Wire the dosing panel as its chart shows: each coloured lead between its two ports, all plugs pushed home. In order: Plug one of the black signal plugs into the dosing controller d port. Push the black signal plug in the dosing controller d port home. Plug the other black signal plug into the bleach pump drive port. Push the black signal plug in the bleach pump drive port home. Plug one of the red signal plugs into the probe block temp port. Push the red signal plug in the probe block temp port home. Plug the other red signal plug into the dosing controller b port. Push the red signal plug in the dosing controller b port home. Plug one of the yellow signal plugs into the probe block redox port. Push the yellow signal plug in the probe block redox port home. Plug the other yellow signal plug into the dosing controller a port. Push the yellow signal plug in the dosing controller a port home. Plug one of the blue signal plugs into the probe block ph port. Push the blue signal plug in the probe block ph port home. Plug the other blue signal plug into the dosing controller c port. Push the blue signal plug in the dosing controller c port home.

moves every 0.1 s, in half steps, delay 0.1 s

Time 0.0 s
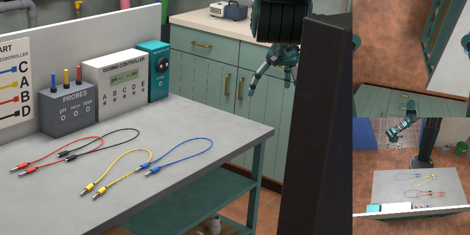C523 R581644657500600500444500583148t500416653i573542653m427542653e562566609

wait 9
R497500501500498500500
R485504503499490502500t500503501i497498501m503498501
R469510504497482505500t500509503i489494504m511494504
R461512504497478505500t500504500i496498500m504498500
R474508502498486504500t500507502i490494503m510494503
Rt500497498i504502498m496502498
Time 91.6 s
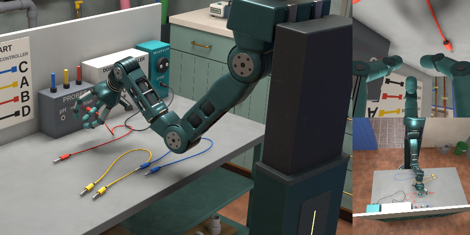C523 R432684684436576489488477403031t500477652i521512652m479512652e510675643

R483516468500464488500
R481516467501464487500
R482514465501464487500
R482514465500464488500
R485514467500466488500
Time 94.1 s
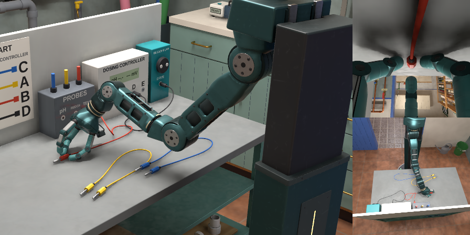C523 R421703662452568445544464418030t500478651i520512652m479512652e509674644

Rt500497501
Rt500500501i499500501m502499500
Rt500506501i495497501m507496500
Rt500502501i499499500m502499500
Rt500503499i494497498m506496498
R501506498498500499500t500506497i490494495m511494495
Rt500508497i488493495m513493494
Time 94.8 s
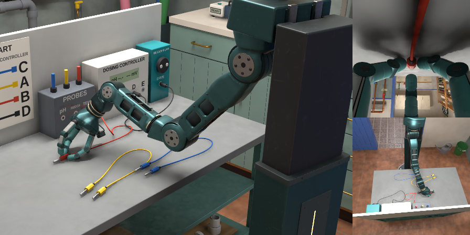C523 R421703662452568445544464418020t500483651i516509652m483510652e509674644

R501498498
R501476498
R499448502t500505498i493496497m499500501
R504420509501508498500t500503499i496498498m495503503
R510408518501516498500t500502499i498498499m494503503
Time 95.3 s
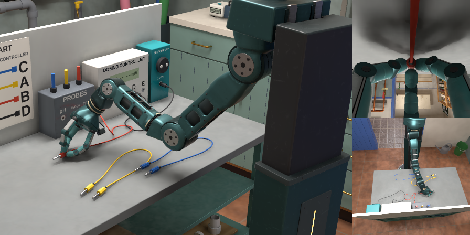C523 R421699662453568444544463418007t500485651i513507651m495503647e508673644

R519418529504526498500i497498498m496502502
R527440539504532498500t500504498i495497497m499500500
R533462545501536498500t500505498i494496497m502499499
R535474549501538498500t500506497i493495496m503498498
R539482554501538498500t500507497i492495496m504498498
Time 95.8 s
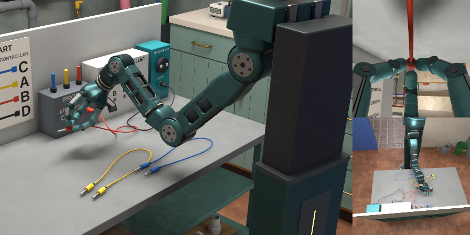C523 R426681670442570459522465409011t500484651i513508651m491505649e508672646

R543486556500538500500t500505497i493495496m502499499
R545490555500536500500t500504498i495496497m499500500
R549492557500536500500t500501499i498498499m496502502
R549494557500538500500i498498499
R549496560500538500500i498498499
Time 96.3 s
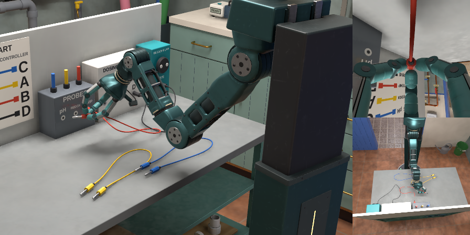C523 R437677685432570481491465407010t500484651i513508651m492504648e513674648

R548498559500538500500t500503499i497497499
R548500559500538500500i498498499
R546500558500538500500i498497499
R545500560500538500500i497497498
R545502560502538501500i497497498
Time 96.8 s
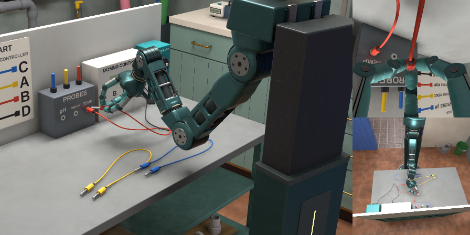C523 R450677701429570505460465415012t500484651i514508651m490506649e517676650

R545502560502538501500i497497498
R545502560500538500500i498497499
R543502559500538500500i498497499
R542506557500538500500i498497499
R537510561499538502500i497497498
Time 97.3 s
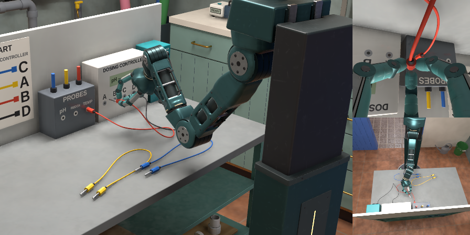C523 R462677718434569529434464434012t500484651i514508652m490506649e520676652

R522524566499534502500i497497498
R506536568500530500500i497497498
R490538553501520498500t500503499i497496498
R483534534t500504499i496496498m502499500
R486520515502502501500t500505498i495495497m503498499
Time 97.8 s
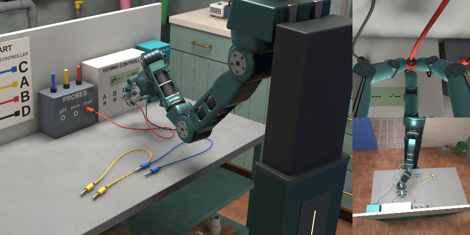C523 R466684734444569545419464454012t500484651i513508651m490506649e519673656

Rt500506497i493494496m504498498
R498500499t500503499i497496499m499501501
Rt500502499i498497499
R497500501i498496498
R491502506498500496500i497496498
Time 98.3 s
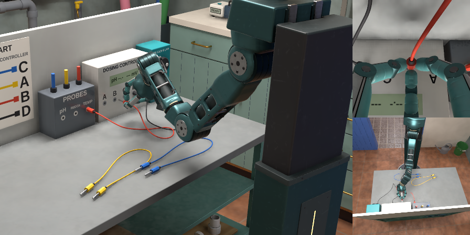C523 R465686736444569546419464455011t500484651i514508652m491505650e518673657

R484506514494498494500t500504499i497496498
R482504517496498495500i497496499
R482502517i497496499
R484500514i497495498
R486500510i496495498
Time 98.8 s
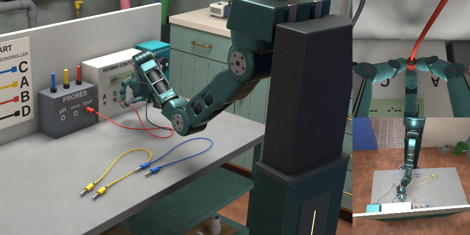C523 R461687739445571544418465455012t500485652i514508652m490506650e515669660

R490498508i496495498
R493498507i497495498
R495500504i497495498
R495500504i497495498
R495500504t500504498i495494497m501499499
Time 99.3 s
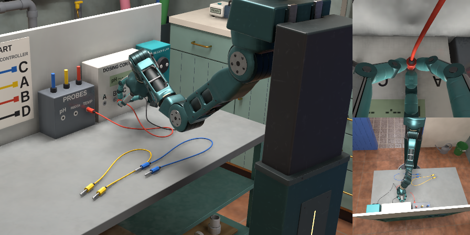C523 R459687741446571544418465455012t500485652i514508652m490506650e514667661

R494500506t500505497i494494496m503498498
R495500504500500500500t500506497i493493495m504498498
Rt500507497i492492495m504498498
Rt500508497i491492495m504498498
Ri491492494
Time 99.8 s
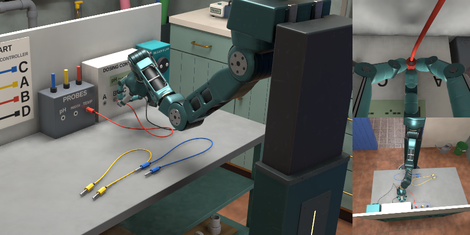C523 R458687742446572544418465455008t500485651i513507651m494504648e513666662

Ri491492494
Rt500506497i493494496m502499499
Rt500502499i498498499m501500500
R501500498t500499500i501500500m499500500
R502500497t500499500i501501500m498501500
R505500496t500498500i501501500m497502500
R509504494506500506500t500498500i502501500
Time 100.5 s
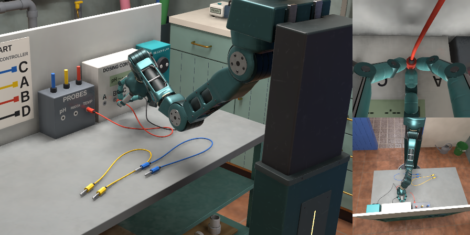C523 R458687741446571544418465455011t500483652i515508652m493504648e514666661

R513508491512502515500
R515516488518502521500t500494500i505503500m491505502
R515516488518502523500i505503500m490506503
R513516487518502521500t500495500m490506503
R509510489514502519500m494504503
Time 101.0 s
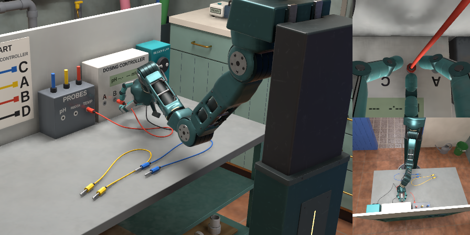C523 R461690739437557553423459452026t500477652i519511652m484509650e520675654

R504506493m496502502
Ri501501500
hold
Rt500501500i498499500m502499500
Rt500504500i497498500m504498500
hold
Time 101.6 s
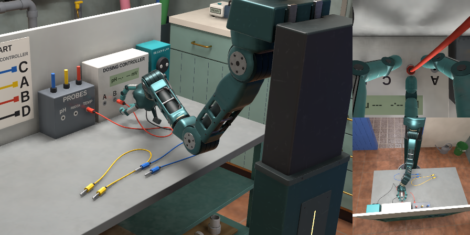C523 R462691738434550556425457450032t500476652i521512652m480512652e525680649

Rt500504500i496498500m504498500
Rt500504501m504497500
Ri496498501m502499500
Rt500504500i496498500m500500499
Rt500505500i496498500
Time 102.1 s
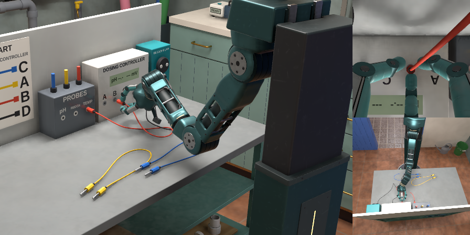C523 R462691738434550556425457450021t500481652i517510652m484509653e525680649

Rt500505500i495497500
Rt500505500
Rt500505500i495497500
Rt500505500i495497500m500500501
Rt500505500i495497500
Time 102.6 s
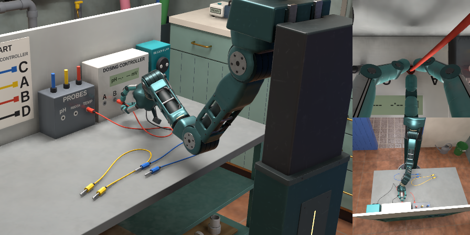C523 R462691738434550556425457450012t500489653i510506653m483510652e525680649

Rt500501499i498499499m501500500
Rt500507496i492495495m509495496
Rt500512494i485492491m515491493
Rt500515492i482490488m518489490
R498500503
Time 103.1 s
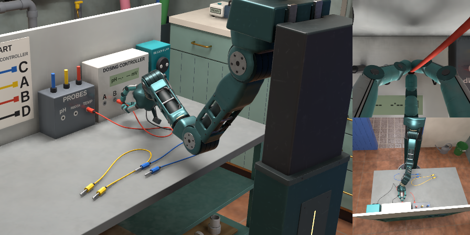C523 R462691738434550556425457450007t500492652i507504653m484510652e525680649

R494502506
R490504508
R487504509
R487504509
R486504510
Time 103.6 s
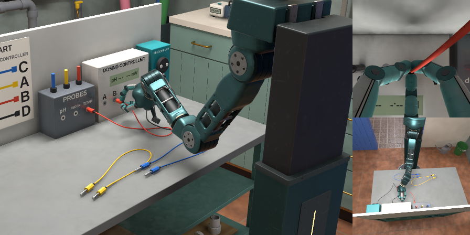C523 R461690739434550556425457450005t500493652i506504652m484509652e524679650

R484506511
R482506513
R481506514
R481504514
R483504513
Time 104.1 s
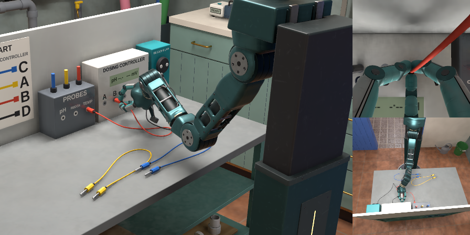C523 R460690740434550556425457450005t500493652i506504652m484509652e523678651

R482506513
hold
hold
R491502506
R496500502t500509495i489493492m514492494
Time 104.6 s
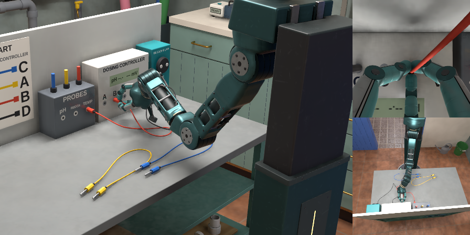C523 R459690741434550556425457450005t500493652i506504652m484509652e522677652

R499498502t500497498i501501497m505497498
R500496500t500495500i505503500m505497500
R501494498t500488501i510506501m499500501
R505490496t500483501i515509501m493504501
R511474490t500487500i511507500m491505500
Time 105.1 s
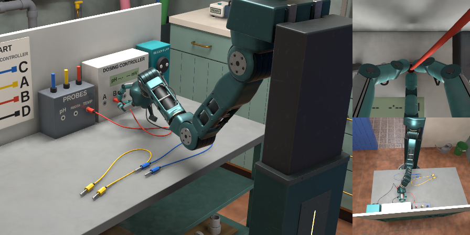C523 R459690741434550556425457450012t500486652i511506652m486508652e522677652

R518454483t500495500i506503500m495503500
R523440467501494498500
R526438448502486494500
R519454434504478490500t500504499i495497499m506497498
R505474425503470488500t500501500i499499500m501500500
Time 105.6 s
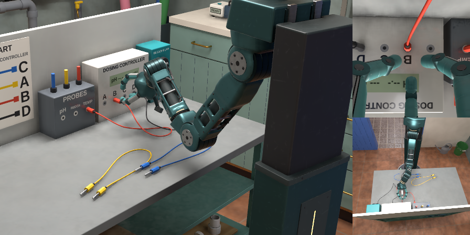C523 R464678734433551553426458447033t500475653i522512652m479512653e523678651

R493494422503464488500
R488502426503462488500
R488508426501464487500
R488506426501464487500
R486508425503464488500
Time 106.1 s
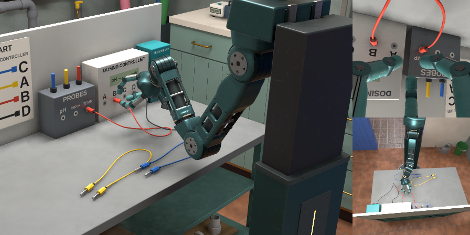C523 R462676714426558534441468426030t500476653i520512652m480512652e526682645

R486510425503464488500
R486510422500462488500
R486510422500462488500
R487512423500464488500
R487514423500464488500
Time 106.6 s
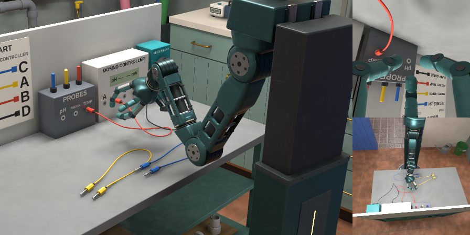C523 R459678694425566510465475410030t500476653i520512652m480512652e527684640

R486512425500464488500
R485512424501464487500
R485514424501462487500
R485514424502462489500
R486516425502464489500
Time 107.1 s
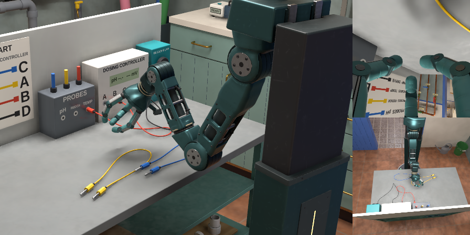C523 R455682673434574488493478403030t500476653i520512652m480512652e526685635

R486514425502464489500
R486514425500464488500
R485514424500464488500
R485514424500464488500
R486514425502464489500
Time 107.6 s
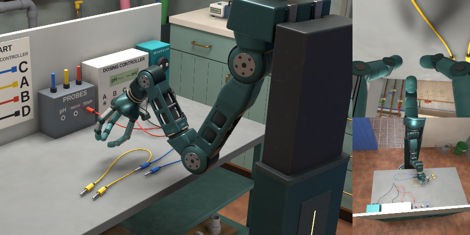C523 R452686653449581470522479405030t500476653i520512652m480512652e523686631

R486514425502464489500
R487514423502464489500
R488514426502464489500
R488512430501466491500
R491510444500474493500
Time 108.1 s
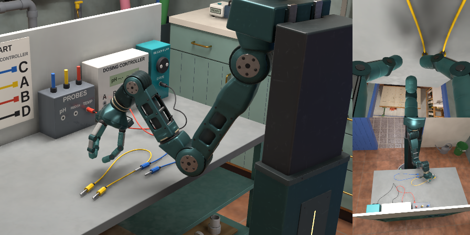C523 R449690633469585459550478416030t500476653i520512652m480512652e519685626

R494506461499482494500
R497504479499490497500
hold
hold
R502500501500500500500
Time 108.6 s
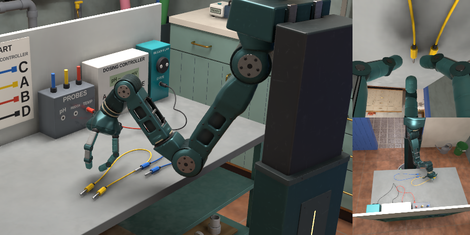C523 R448692624479587455560475424030t500476653i520512652m480512652e516684624

hold
R499506497493500503500
R498512492487500506500
R499518487480502509500
R498520485477502509500
R496524483476502511500
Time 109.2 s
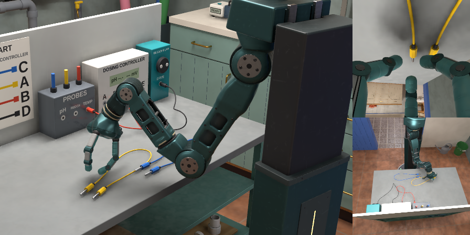C523 R448694622476582448561471426030t500476653i520512652m480512653e520685624

R496526483476502511500
R496530483482502510500
R496530488487500509500
R498530492492500505500
R499524494
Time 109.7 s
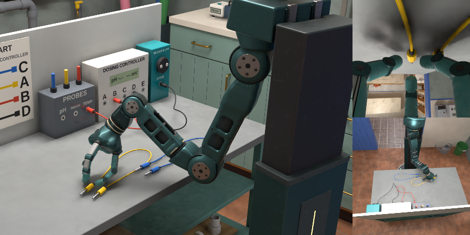C523 R446700617469569435563464431030t500476653i520512652m480512653e528689623

R499514497
hold
hold
Rt500503501i496498501m504497500
Ri492495501
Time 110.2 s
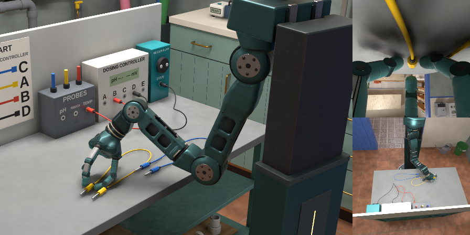C523 R446703617467568434564464432029t500478652i520511652m480512653e530689622

Rt500503501i497498501m505497500
Rt500504501i496497500m505497500
Rt500499501i499499500m505497500
Rt500501499i494497497m504498498
R501490498t500504497i490494494m507496495
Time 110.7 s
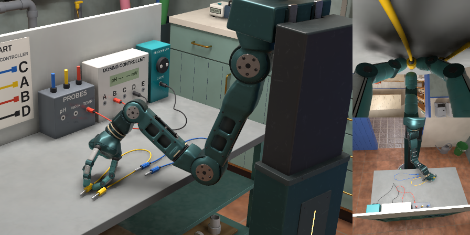C523 R446703617468568434564464432015t500484652i514508653m487507653e530689622

R500464500t500508496i486492492m509495493
R496432510500506500500t500507497i490495495m505497497
R494412525500516500500t500504498i496497498m498501501
R494418539500526500500i497498499m495503503
R494442551500532500500t500505498i495497498m498501502
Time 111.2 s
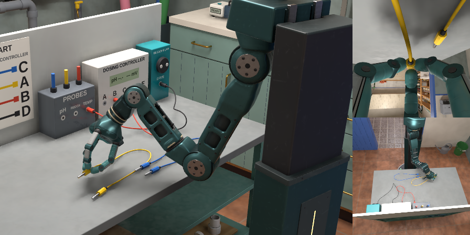C523 R445689620463568437558464427009t500484652i512507652m493504648e524687625

R495466556500538500500t500506498i493496497m501499500
R496478559502540501500t500503499i496497498m499501500
R496484559502540501500
R496486559502538501500
R496486559500538500500i496497498
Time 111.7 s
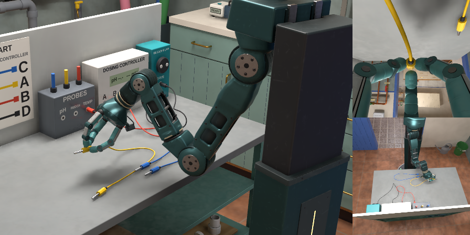C523 R443681635443568453530465411012t500484652i513507652m490506649e521685628

R496488559499540502500i496497498
R497488560499540502500
R498490558502540501500
R497490557502540501500
R495492556502540501500t500504498i496497498m501500500
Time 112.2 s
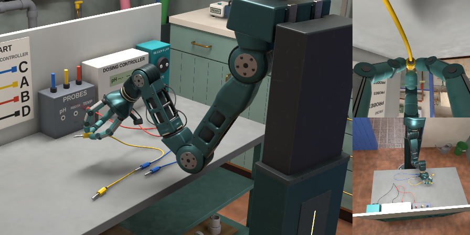C523 R442678651430567476498465406012t500483652i513507652m490506650e520684630

R496494559500540500500i497497498
R496494559499540502500i497497498
R496496559501540503500i497497498
R497498560502538501500i496496498
R496498559502538501500i496496498m499500500
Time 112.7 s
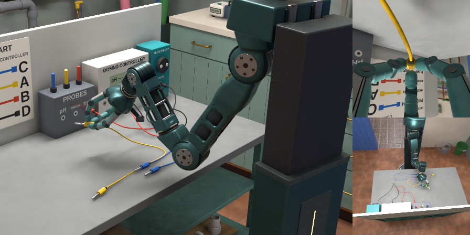C523 R441677668425566502466464413012t500484652i513507652m490506650e517683632

R496498559502540501500i496496498
R496500559502540501500i496496498
R496500559502540501500i497496498
R496500559499540502500i497496498
R494504558499540502500i497496498
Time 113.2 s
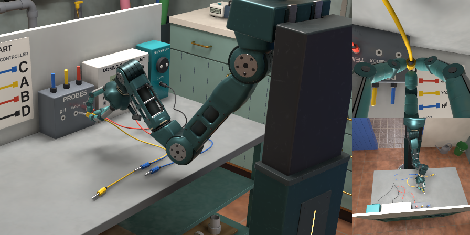C523 R440676684430565529439464430012t500484652i513507652m490506650e512680634

R490516560498540499500i497496498
R482530562497538498500i497496498
R477540554495530497500i497496498
R478544538495518497500t500504498i495495497m501499500
R486534522497508498500t500505498i494495497m503499499
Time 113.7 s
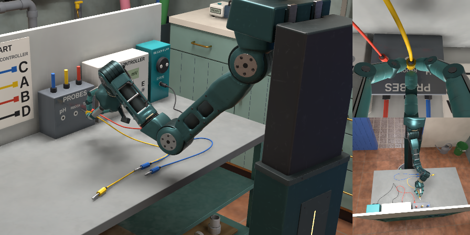C523 R436683699442567547420463453012t500484652i513507652m490506650e505674638

R495516508t500506497i493494496m504498498
Rt500505498i494495497m502499499
Rt500503498i497496498m498501501
Rt500503499i497496499
Ri497496498
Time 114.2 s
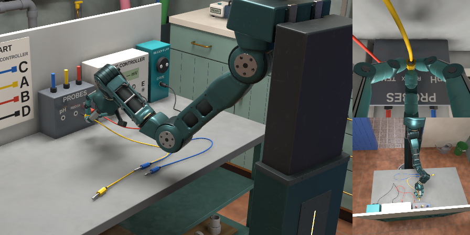C523 R435686701443568547419463455011t500484651i513507652m492505649e504673639

R499500502i497496498
R492502505498498496500i497496498
R486504510496496495500i497496498
R481504514496496495500i497496498
R480502516i497496498
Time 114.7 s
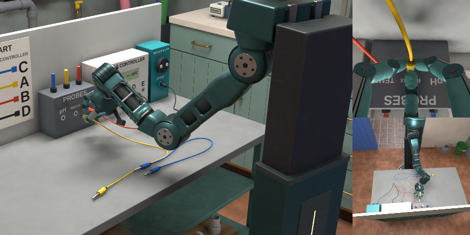C523 R434687702444570545419464454012t500484652i513507653m490506650e503671640

R481500514i497496498
R485498512i497496498
R490500508i497496498
R494500506i497496498
R495500504i497496498
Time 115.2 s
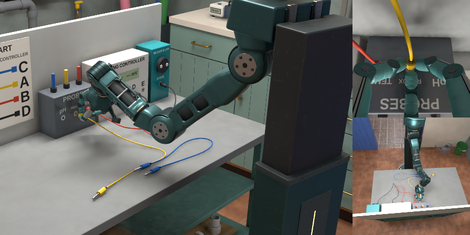C523 R429687705445571544418465454012t500484652i513507653m490506650e500668643

R495498504i497496498
Ri497496498
R495500504t500505498i496495498m501499500
Rt500506497i495494497m502499499
Rt500507497i494493496m503498498
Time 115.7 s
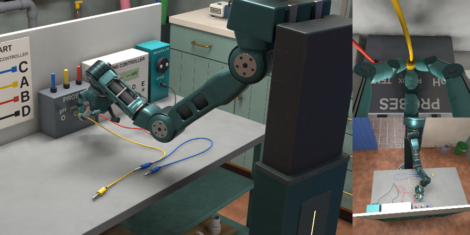C523 R429687706445571544419465454011t500484652i513507653m490505650e499667643

Ri492492495m504498498
Rt500508497i491492495m504498498
Rt500506497i493494496
R500500500t500502499i498498499m499500500
R501500498t500499500i501500500m497501501
R502500497t500499500m496502501
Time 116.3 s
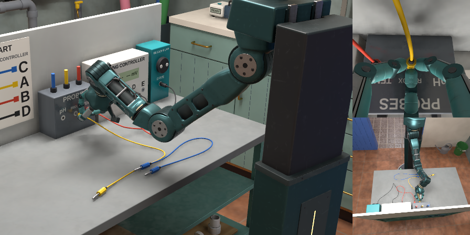C523 R429687706445571544419465454008t500484651i513507652m495503647e499667643

R505500496t500499500i501501500m497502501
R509504494505500508500t500498500i502501500m497502501
R511510490510502514500
R515516488516504520500t500494500i507504500m492504502
R515516488519504522500m491505503
